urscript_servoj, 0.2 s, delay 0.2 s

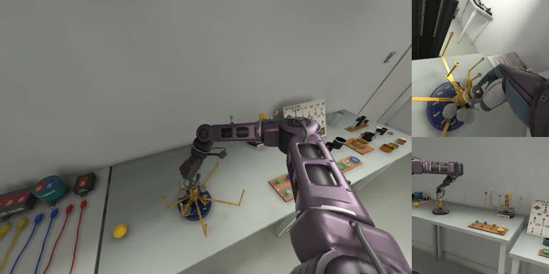R joints 90 46 -105 97 126 -63 -79, 432 -105 160, 0 0 -100, -44 90 0, 22, tips 13 16 104, 12 63 106, 5 37 62, -9 34 55, -18 33 50. Torso joints 701. Base. Camera 131 -35 634, 72 -29 -63, -38 -93 0
servoj([1.5698, 0.7999, -1.8251, 1.6938, 2.1916, -1.1050, -1.3715])
rq_move(187)
set_thumb([0.013, 0.016, 0.104])
set_index([0.012, 0.063, 0.106])
set_middle([0.005, 0.037, 0.062])
set_ring([-0.009, 0.034, 0.055])
set_little([-0.018, 0.033, 0.050])
set_torso([0.701])
set_base([0.000, 0.000, 0.0000])

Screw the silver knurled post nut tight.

servoj([1.5717, 0.8035, -1.8265, 1.7019, 2.1891, -1.0944, -1.3561])
rq_move(220)
set_thumb([0.013, 0.023, 0.105])
set_index([0.013, 0.055, 0.106])
set_middle([0.006, 0.036, 0.062])
set_ring([-0.009, 0.033, 0.055])
set_base([0.000, 0.000, -0.0001])
